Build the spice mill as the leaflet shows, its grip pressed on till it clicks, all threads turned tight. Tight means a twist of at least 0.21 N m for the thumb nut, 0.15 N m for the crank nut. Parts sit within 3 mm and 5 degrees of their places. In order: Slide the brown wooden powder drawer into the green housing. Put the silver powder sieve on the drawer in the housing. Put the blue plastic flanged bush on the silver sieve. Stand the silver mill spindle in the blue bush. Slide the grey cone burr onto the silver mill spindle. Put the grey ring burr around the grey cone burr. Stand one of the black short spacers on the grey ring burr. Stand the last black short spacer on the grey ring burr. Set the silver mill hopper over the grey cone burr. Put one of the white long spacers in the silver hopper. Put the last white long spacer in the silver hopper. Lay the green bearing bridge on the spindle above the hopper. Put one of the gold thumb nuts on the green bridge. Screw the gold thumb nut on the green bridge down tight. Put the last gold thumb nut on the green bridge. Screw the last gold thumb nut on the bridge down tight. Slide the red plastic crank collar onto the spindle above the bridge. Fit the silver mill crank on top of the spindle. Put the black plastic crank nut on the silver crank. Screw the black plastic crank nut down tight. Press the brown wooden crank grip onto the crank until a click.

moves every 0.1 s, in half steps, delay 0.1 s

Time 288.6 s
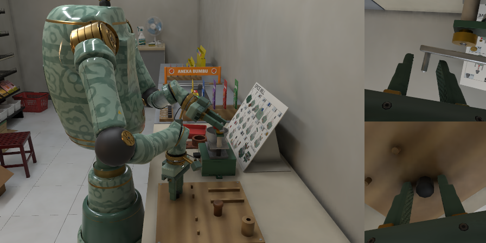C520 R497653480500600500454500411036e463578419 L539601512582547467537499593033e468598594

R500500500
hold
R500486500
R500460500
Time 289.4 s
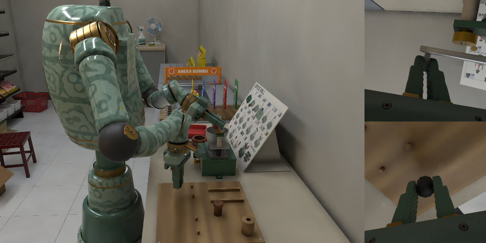C520 R500640480501600500466500406022e467573416 L539601512582547468537498593007e468598593

R552418506500432502500e548474506
R554416506500430502500
R554416506500430500500
R552418506500432500500
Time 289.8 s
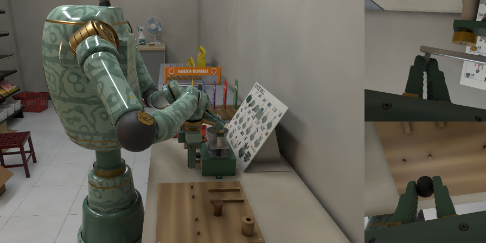C520 R512622481500600501517501401022e477567417 L539601512582547468537498593007e468598593

R552418506500432500500
R554418506500432500500
R554418508500432500500
R554416508500430500500
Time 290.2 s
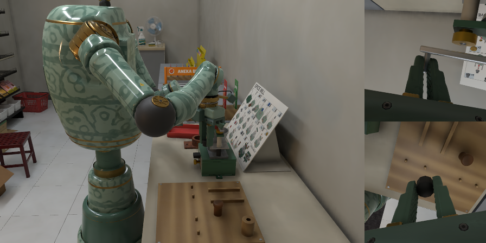C520 R525601483500600501569501427022e491557421 L539601512582547468537498593007e468598593

R551418518500432500500
R549422536500436500500e556468546
R537440564500450498500
R520466593500470498500
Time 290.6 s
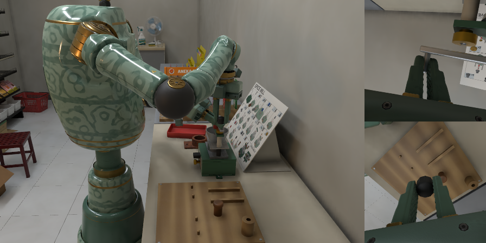C520 R535586487499600501593501464022e499551427 L539601512582547468537498593007e468598593

R505484610500488500500
R499494616
R497500618
R497502618e530504603
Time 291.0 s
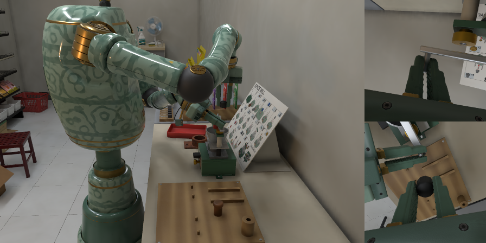C520 R537581513499600500597501478022e513546451 L539601512582547468537498593007e468598593

R495518608e516520599
R496544596e500540588
R497560568502500498500e489552566
R499562534e483556533
